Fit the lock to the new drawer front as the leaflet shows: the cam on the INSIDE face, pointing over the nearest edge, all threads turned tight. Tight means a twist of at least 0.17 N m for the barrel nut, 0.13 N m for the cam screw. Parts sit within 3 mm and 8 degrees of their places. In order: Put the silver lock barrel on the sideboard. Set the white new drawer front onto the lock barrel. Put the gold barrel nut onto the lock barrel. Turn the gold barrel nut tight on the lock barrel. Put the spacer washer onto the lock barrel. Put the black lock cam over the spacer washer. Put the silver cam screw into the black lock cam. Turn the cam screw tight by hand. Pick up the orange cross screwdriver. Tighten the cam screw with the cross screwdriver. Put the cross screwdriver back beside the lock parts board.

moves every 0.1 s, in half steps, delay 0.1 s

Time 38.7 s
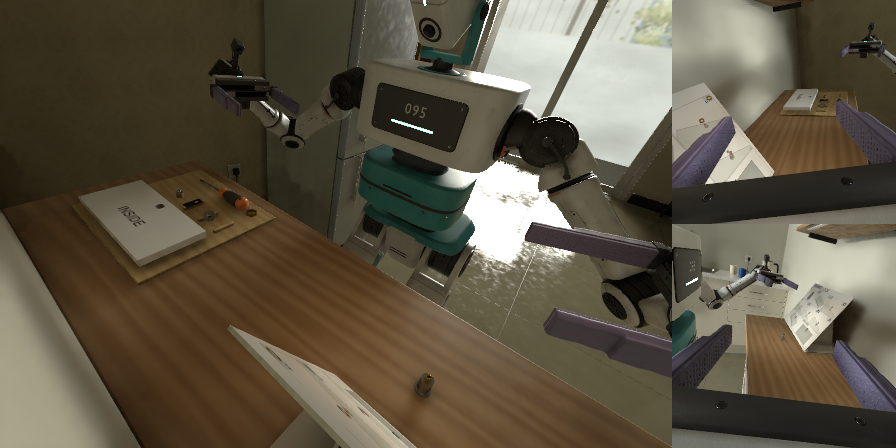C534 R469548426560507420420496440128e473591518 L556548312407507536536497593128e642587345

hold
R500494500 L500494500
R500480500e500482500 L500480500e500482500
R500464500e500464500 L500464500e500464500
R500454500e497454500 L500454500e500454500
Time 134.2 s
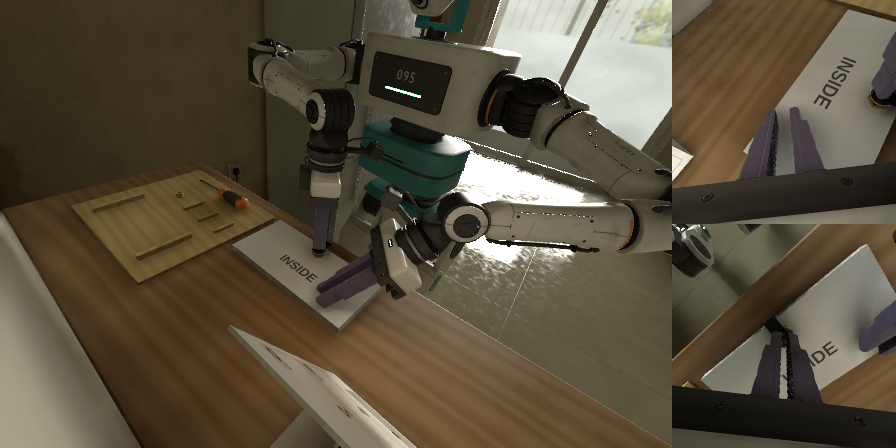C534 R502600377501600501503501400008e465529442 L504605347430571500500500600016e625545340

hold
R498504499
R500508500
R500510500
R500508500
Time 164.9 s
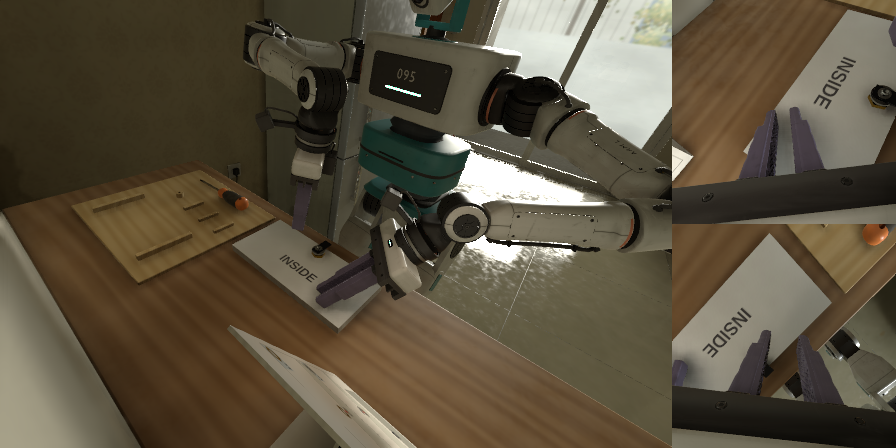C534 R489592388488599512497487599033e463521445 L504605347430571500500500600016e625545340

R442490545532406500500
R443490543533406498505
R443490543537408496500e496468512
R443490543541408494505e500460510
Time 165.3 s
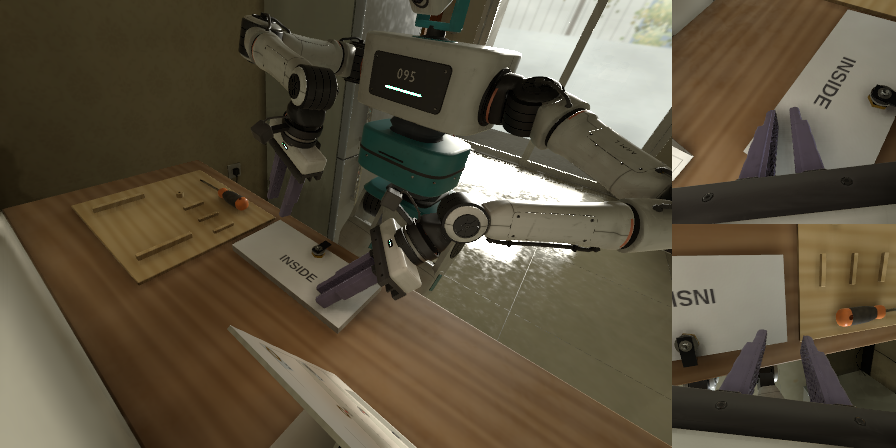C534 R475590399474594524429465561043e460516449 L504605347430571500500500600016e625545340

R442490542545410492500e503458509
R443490543547412489505e503462509
R444488542549414485500e502468511
R443488543552416485505e503470509
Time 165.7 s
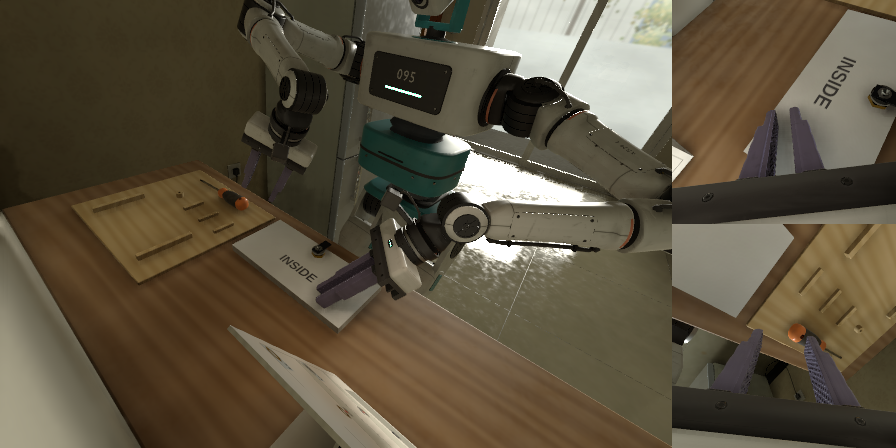C534 R462587408462586533408463490053e460508452 L504605347430571500500500600016e625545340

R443490543556418483500e500478510
R444494542557424481504
R449508538549436482500
R457526534539452486500
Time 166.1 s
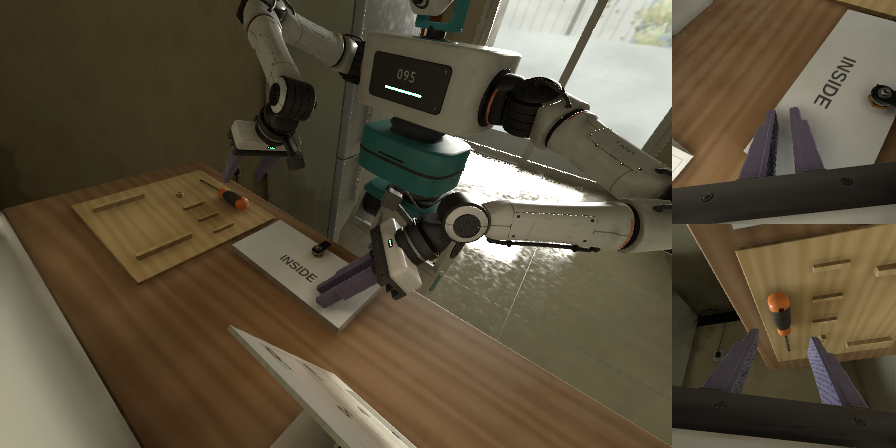C534 R452586417452578541424487436062e459505454 L504605347430571500500500600016e625545340

R470540523523474491500
R481544514
R491528506
hold
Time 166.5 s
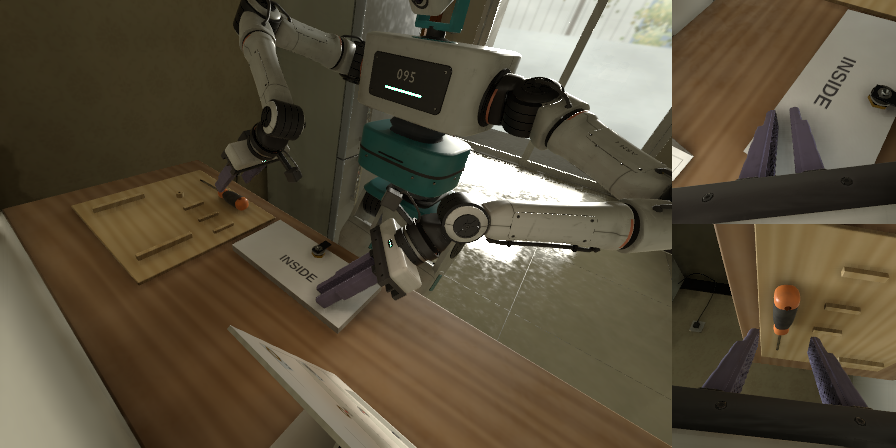C534 R446594421449574543436500424062e457510455 L504605347430571500500500600016e625545340

hold
hold
R495516504500498500496
R492530509500498500492
R492534512
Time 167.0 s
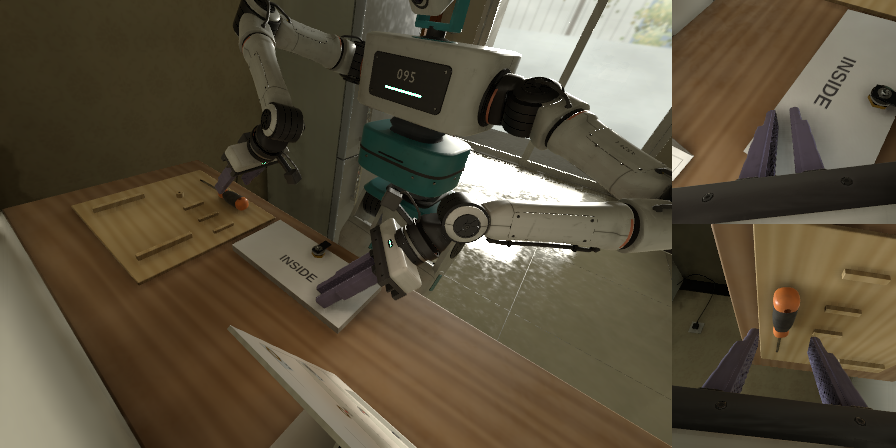C534 R445596422449574543436500423062e456512455 L504605347430571500500500600016e625545340

R493532510500500500494
R494530505
R495524504
R495522504
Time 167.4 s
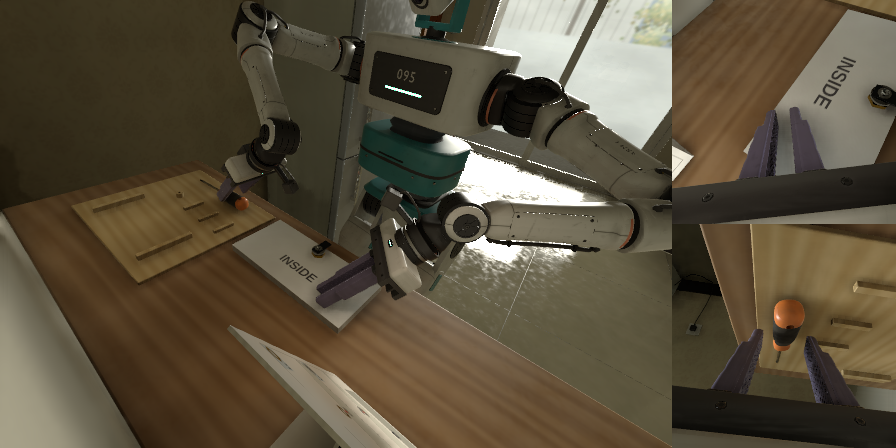C534 R444602424449574543436500423053e455514456 L504605347430571500500500600016e625545340

R495520504
R497514501
R498506499498500499497
hold
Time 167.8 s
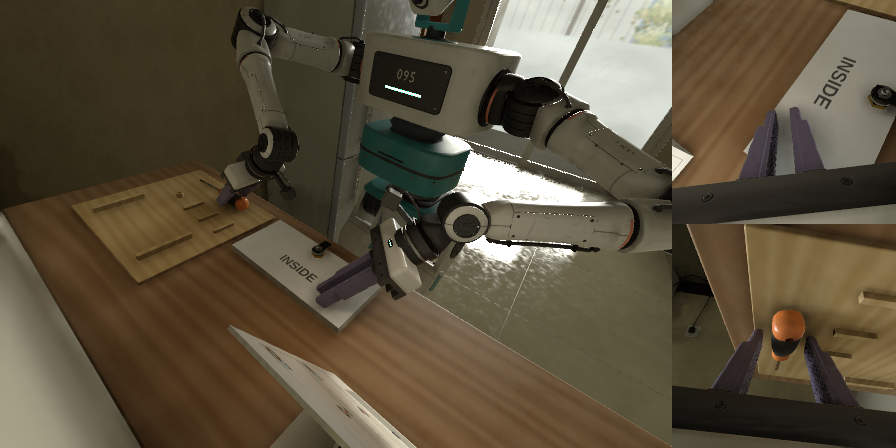C534 R443606425449574543436500423053e455517455 L504605347430571500500500600016e625545340

hold
hold
hold
hold
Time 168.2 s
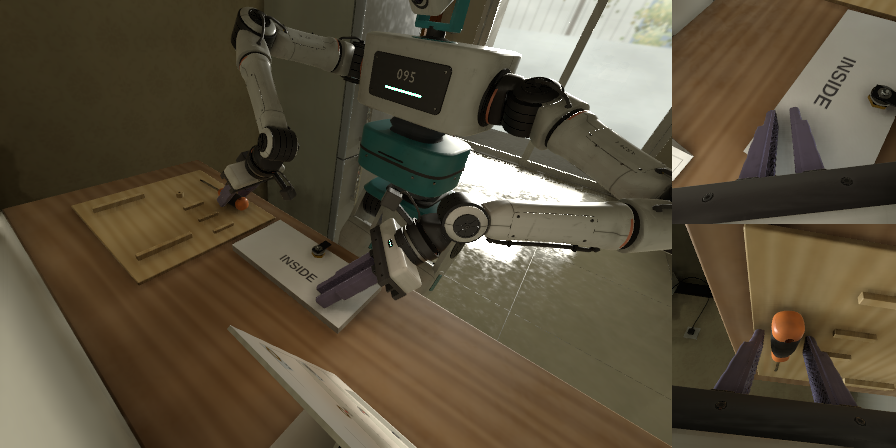C534 R443606425449575542436500423050e454517456 L504605347430571500500500600016e625545340

hold
R500500500502500501493
hold
R501500498500500500493
hold
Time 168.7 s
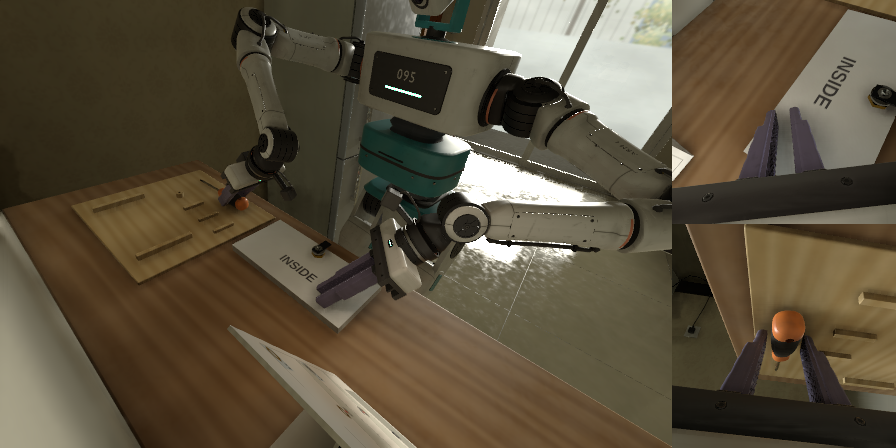C534 R443606425449574542436500423036e455517456 L504605347430571500500500600016e625545340

R498500499500500500493
hold
R498502499500500500493
hold
R500488500
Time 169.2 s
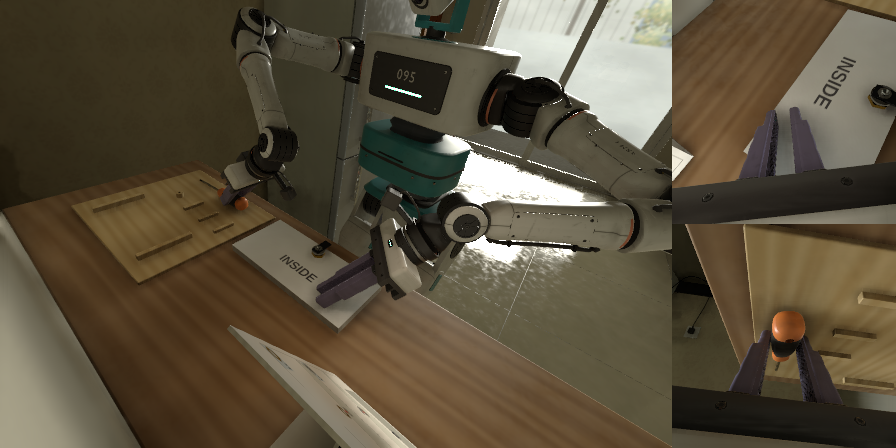C534 R443606425449575542436500423033e455517456 L504605347430571500500500600016e625545340

R500462500
R505444493499500494500
R514440487498500489500
R534430472495498475500
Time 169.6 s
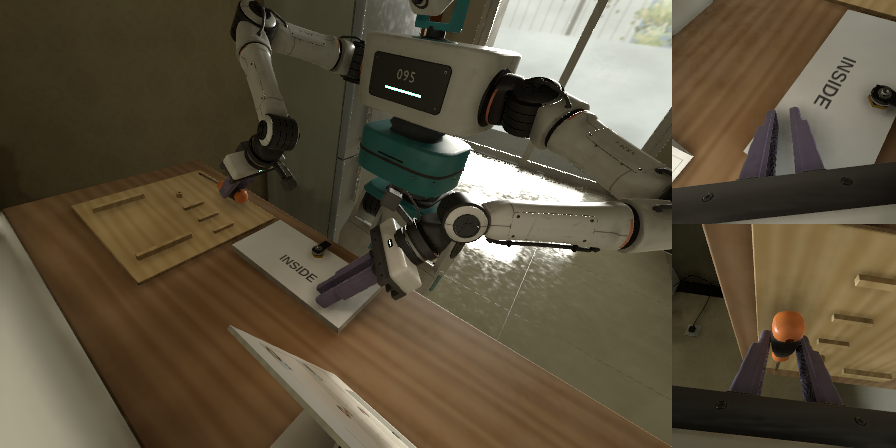C534 R444599424450576542436500423033e454512458 L504605347430571500500500600016e625545340

R560412452489496456500
R579406435482494441500
R585410430477492438500
R589418428476490437500
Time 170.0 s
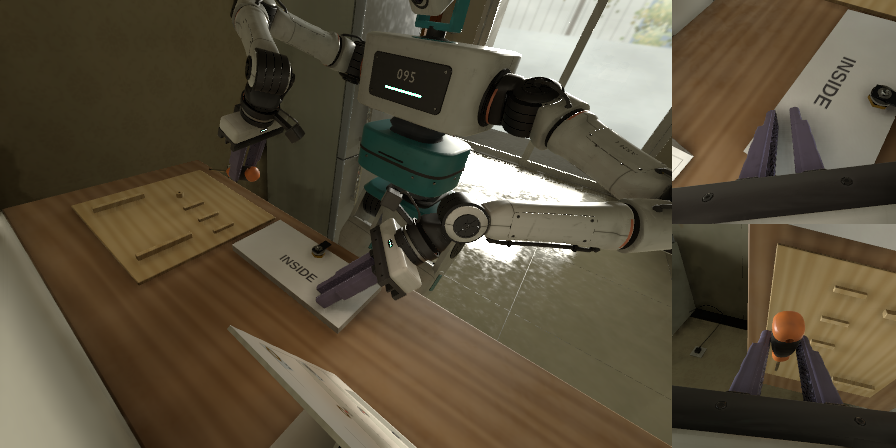C534 R458579413479593531442514420033e453504464 L504605347430571500500500600016e625545340

R590428426473488437500e498502503
R590440426469488440500e496512499
R588446425468490441500e492526497
R588456425465490442500e489540495
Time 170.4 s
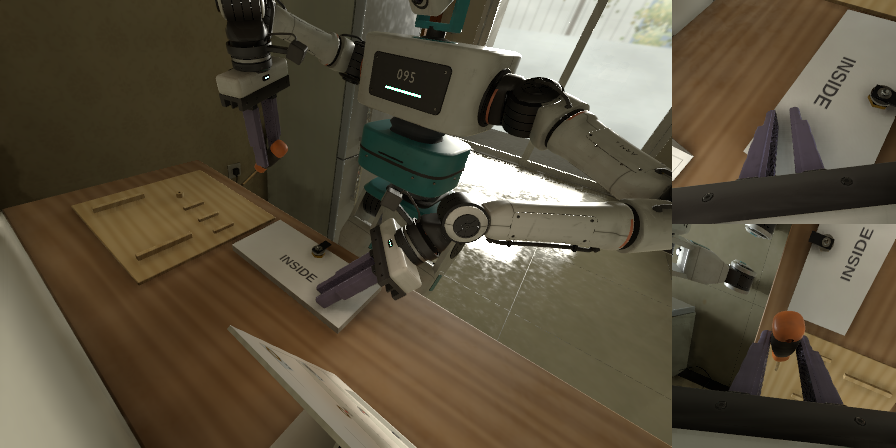C534 R478563397522597510458519411033e452507464 L504605347430571500500500600016e625545340

R589464423462492442500e487552498
R580474429461494447500e486558500
R569484436466494455500e490556500
R552500453472496466500e492552497
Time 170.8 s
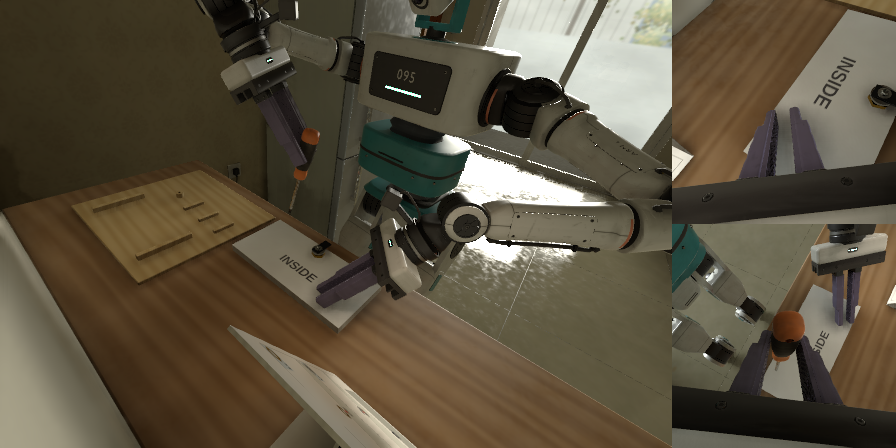C534 R494556383555583490468510406033e450515463 L504605347430571500500500600016e625545340

R531518473485498480500
R514530487492500490500
R503534495
R500528500
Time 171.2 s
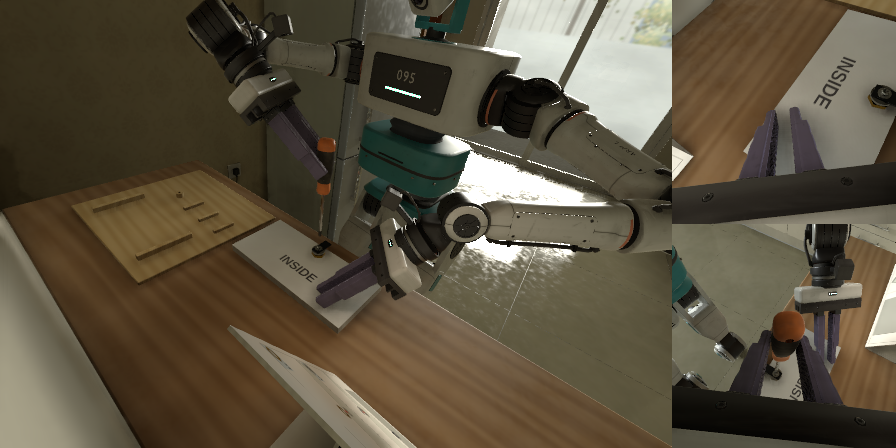C534 R502559377569570481472502404033e449524463 L504605347430571500500500600016e625545340

R500514500
hold
hold
hold
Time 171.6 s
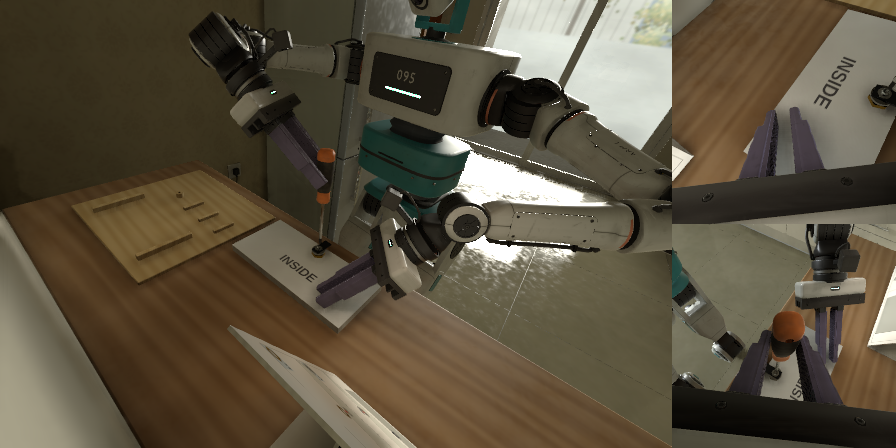C534 R502562377569570481471502404033e449526464 L504605347430571500500500600016e625545340

hold
R498506499
R498510499501500503500
R498510499
R501506498
R500508500
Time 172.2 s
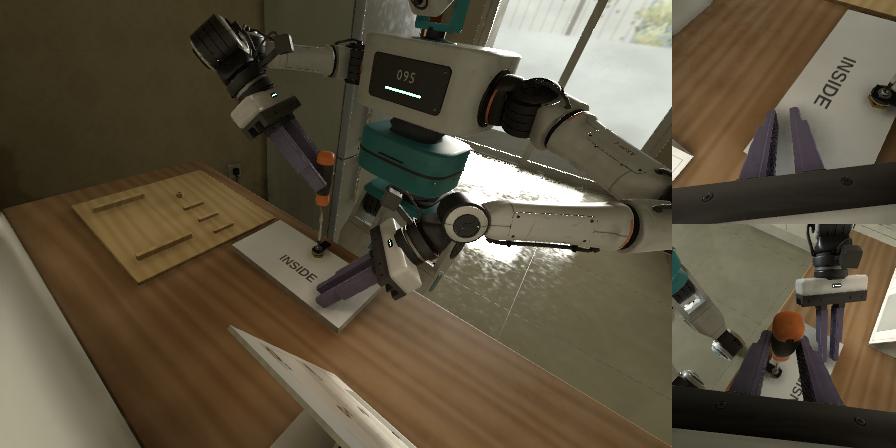C534 R502564377568570481471501404033e449526464 L504605347430571500500500600016e625545340

R498508499
R498508499
R499508497
hold
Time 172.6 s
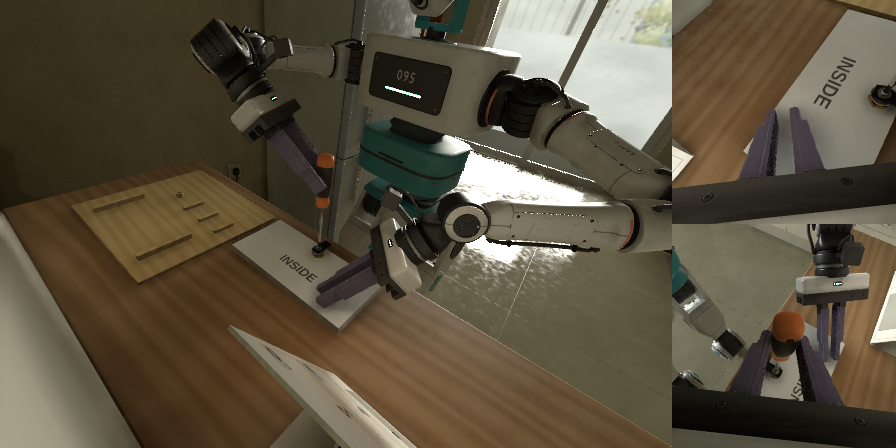C534 R502565377569570481471502404033e449527464 L504605347430571500500500600016e625545340

hold
R498508499
hold
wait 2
R499508497501516503500
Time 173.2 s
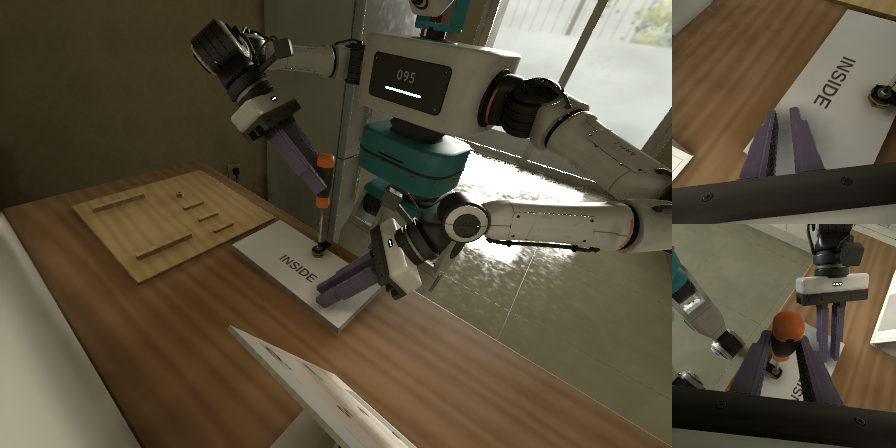C534 R502565377569570481471502404033e449527464 L504605347430571500500500600016e625545340

R499510497501532503500
R496510499501536503500
R496508499502536501500
R497508498503536502500
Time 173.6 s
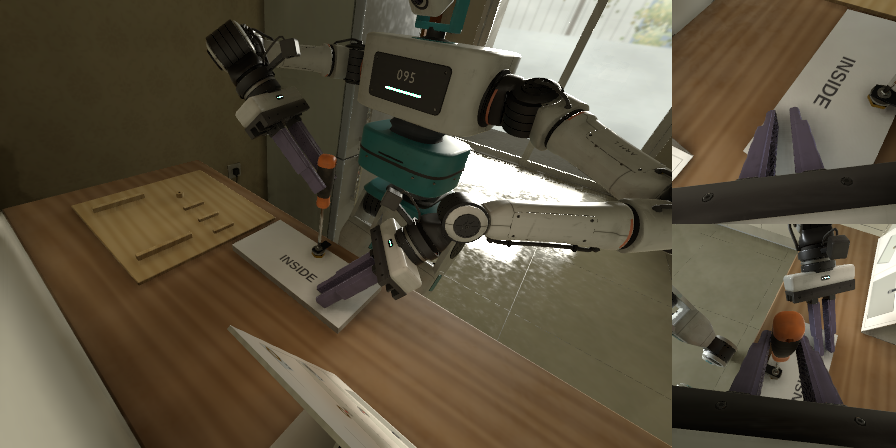C534 R502565377564570468454501411033e445526471 L504605347430571500500500600016e625545340

R497508498503538502500
R496508499503538502500
R496508499503536502500
R496508499503536502500e500458522
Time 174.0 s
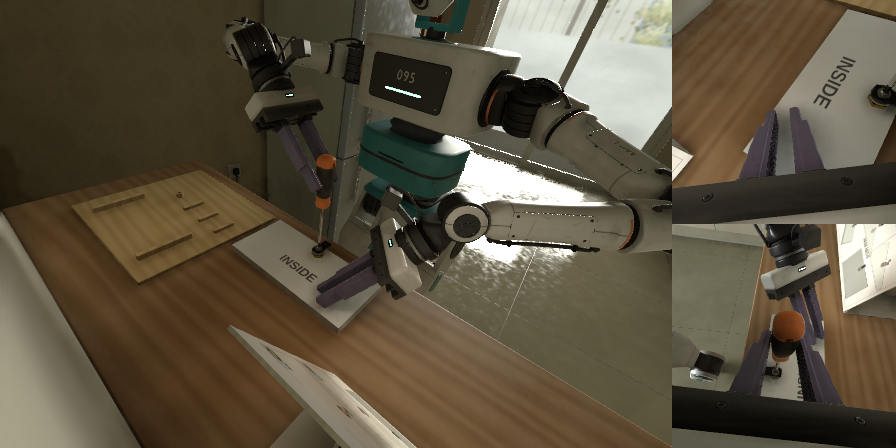C534 R502565376551571451429501429033e443521480 L504605347430571500500500600016e625545340

R496508499503538502500e503450517
R496508499503540502500e506448512
R497508501503538502500e511446505
R497508501503538502500e514450497
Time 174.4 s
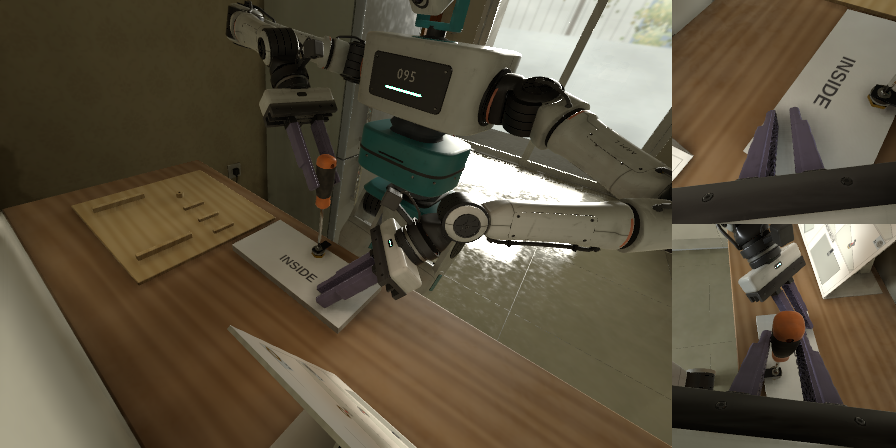C534 R502565376535571439413501451033e444510483 L504605347430571500500500600016e625545340

R497508501504540501500e517452490
R496508499504540501500
R497508501504536501500
R497508501503524499500
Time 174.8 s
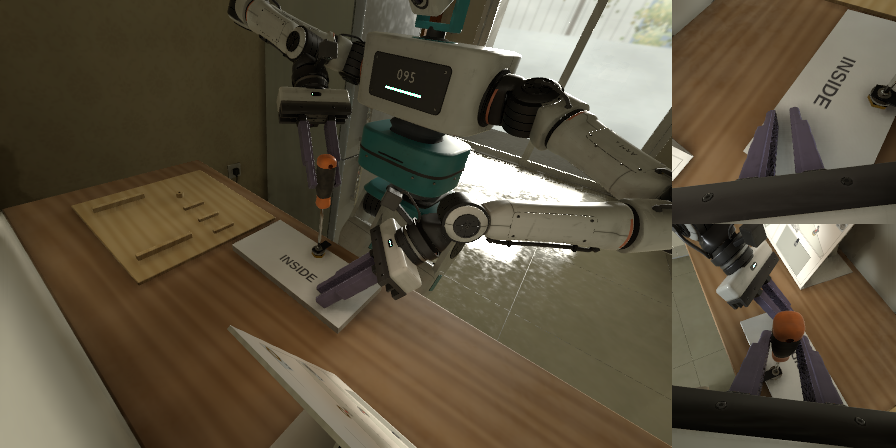C534 R502565376520572433404501472033e446503482 L504605347430571500500500600016e625545340

hold
hold
hold
R497506501503490499500
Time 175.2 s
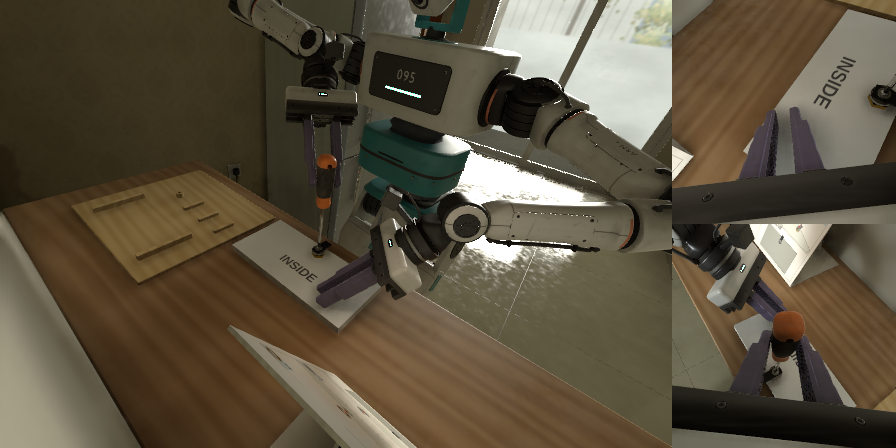C534 R502565376513572432402500481033e447502480 L504605347430571500500500600016e625545340

R497502501503478499500
R497498501501482498500
R497490501502490501500
R492470504505496506500e507478505
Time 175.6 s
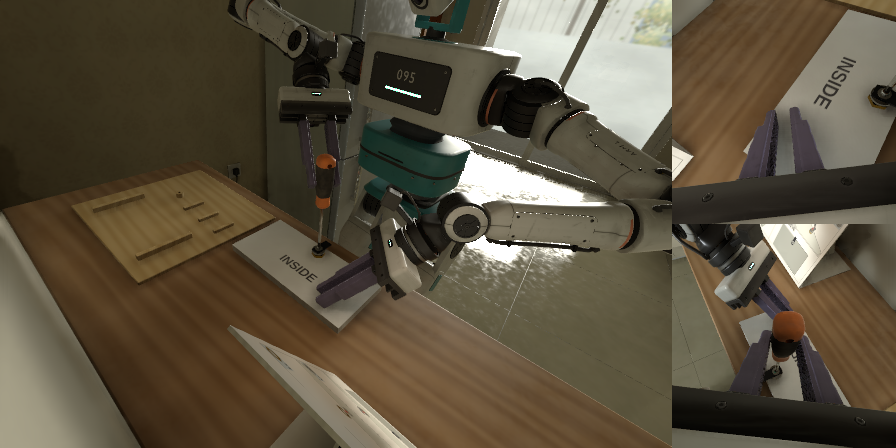C534 R501565376521572434404502471033e446504482 L504605347430571500500500600016e625545340

R479458512511498512500e514460507
R452468535524494529500
R427486557536490542500
R416508569545488548500
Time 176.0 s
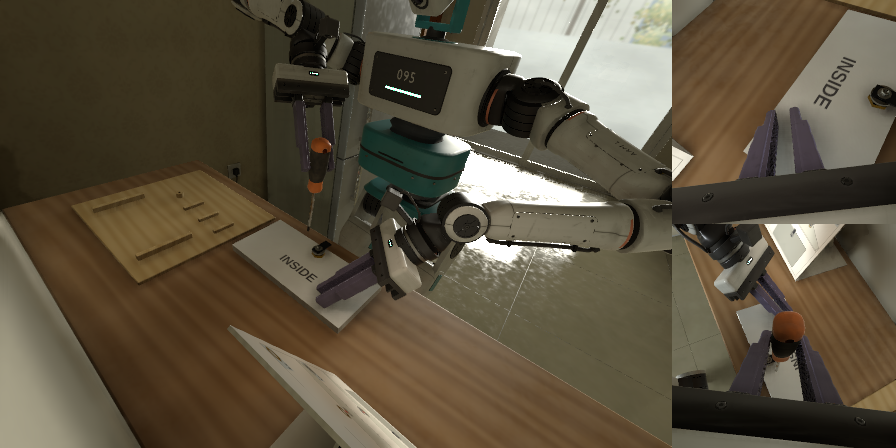C534 R496558380515580442406494467033e449497484 L504605347430571500500500600016e625545340

R412530571550486547500
R411546570551484545500e523474467
R410554571554484542500e522482462
R411560572555484540500e520494453
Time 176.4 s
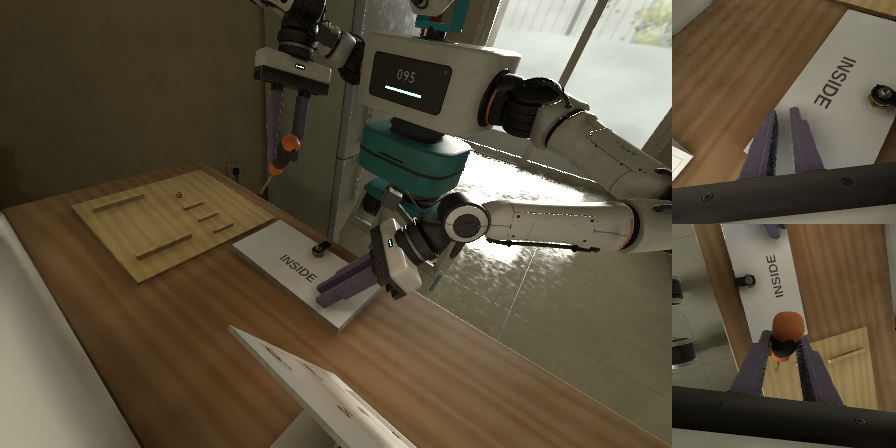C534 R475565397486596478417476449033e454489478 L504605347430571500500500600016e625545340

R411568572557484537500e517508444
R411574572561486535500e514520437
R414578572562486530500e515532433
R420586566558486525500
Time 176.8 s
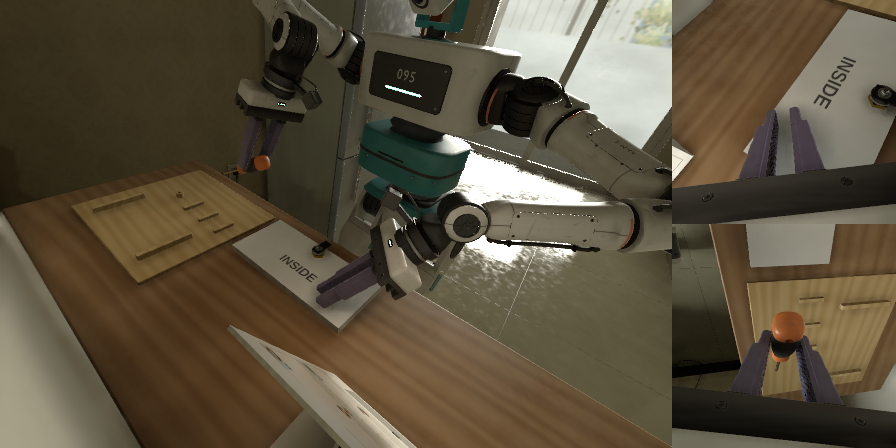C534 R459577411464593512429481433033e457491469 L504605347430571500500500600016e625545340

R430588559551490521500
R453576540537494513500
R472560522522496508500
R487546508
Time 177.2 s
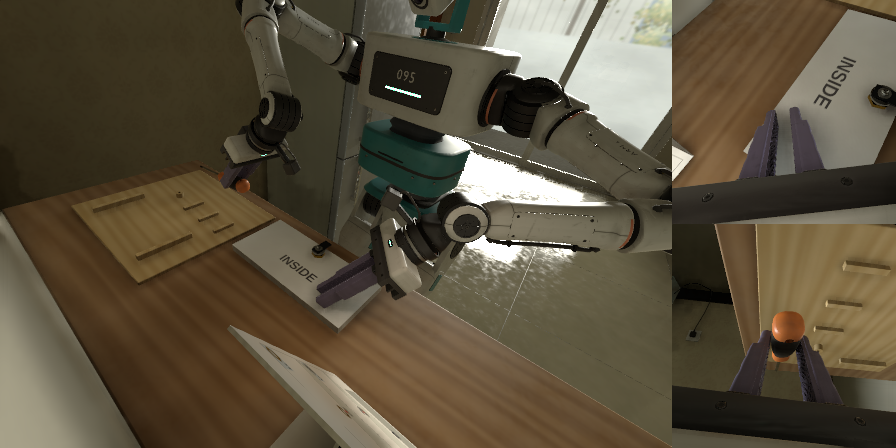C534 R444596424449575542436499423033e459505455 L504605347430571500500500600016e625545340

R496540502e493532493
R500536500e488536499
R500532500e491532499
R499520497
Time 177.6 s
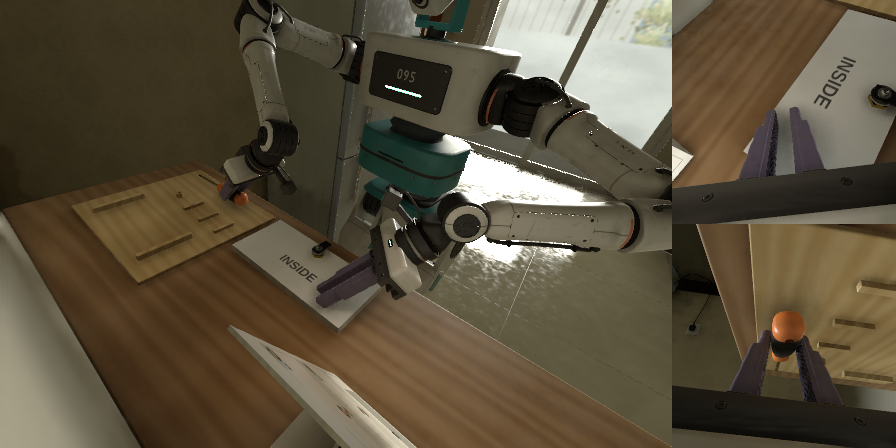C534 R443605425448574543436500423033e457512454 L504605347430571500500500600016e625545340

hold
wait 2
R500502500500500500517 L504510501
R500498500500500500524 L503506499499500497500
R502480497 L500502500500500500500
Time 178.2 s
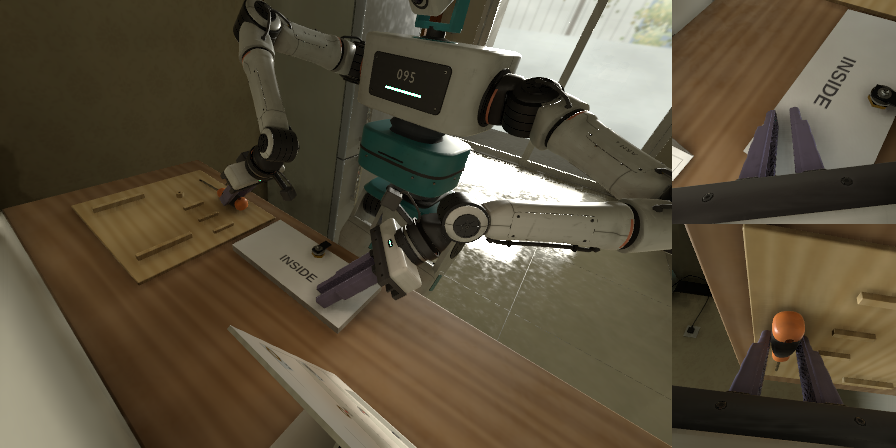C534 R443606424448574542436500423033e457512454 L504605347430572500500500600016e625545340

R506462495502500501529 L500494500
R510450492 L501480498
R514444490500500500506 L503464499500500500511
R517428485 L510456500
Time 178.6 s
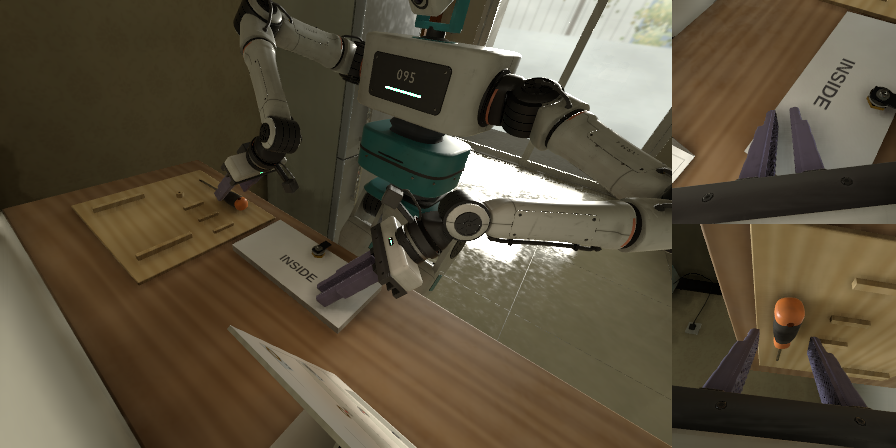C534 R445598423448574542437500423068e458507455 L504602347430571501500500600016e626543340

R522416482 L517452500500500500533
R521426483 L527444499
R515448489 L534436499500500500540
R506474495 L530448502500500500520
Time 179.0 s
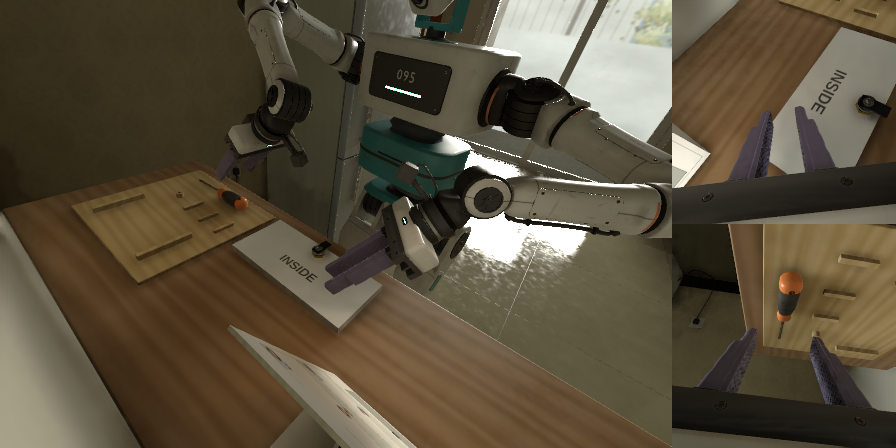C534 R449583420448574542437499423068e461500455 L508592347430571500500500600040e630540341

R501492498500500500503 L522464500
R500500500 L510482500
L503494499
hold
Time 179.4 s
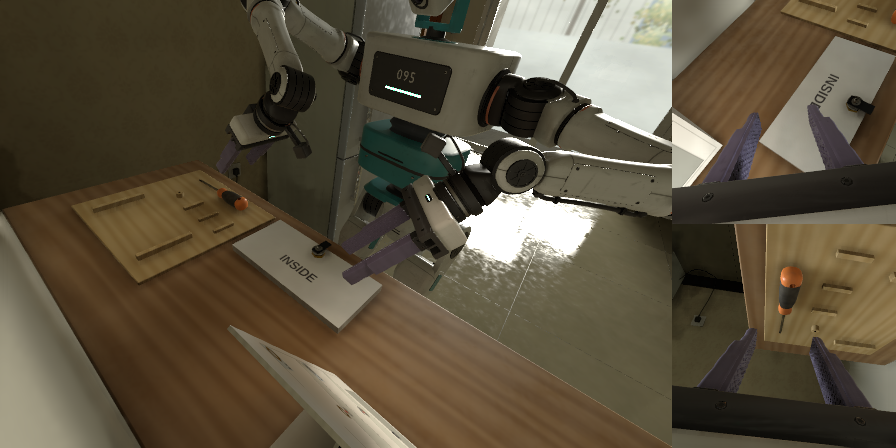C534 R450579419448574542437500423069e461498455 L513583347430571500500500600060e635536343

hold
hold
hold
hold
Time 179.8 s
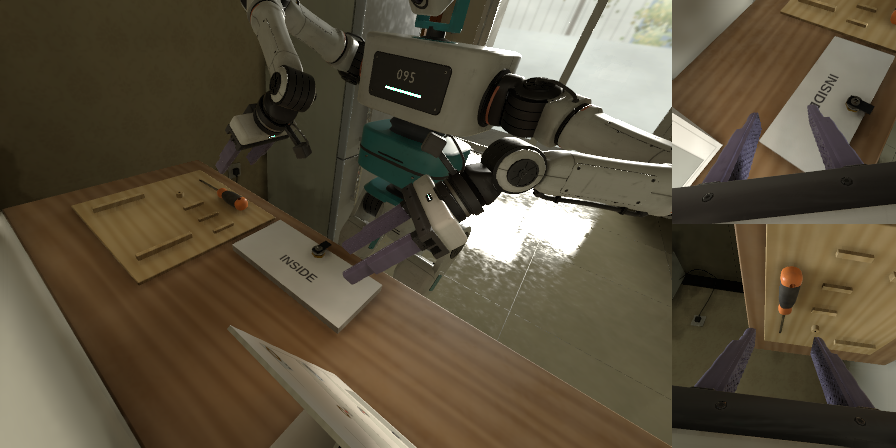C534 R450579419448574542437500423071e461499455 L513583347430571500500500600060e635536343

hold
hold
hold
hold
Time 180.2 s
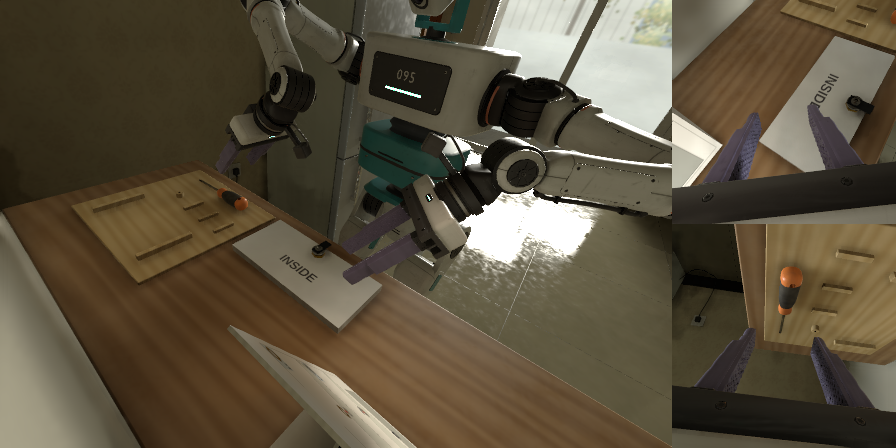C534 R450579419448574542437500423071e461499455 L513583347430571500500500600060e635536343

done
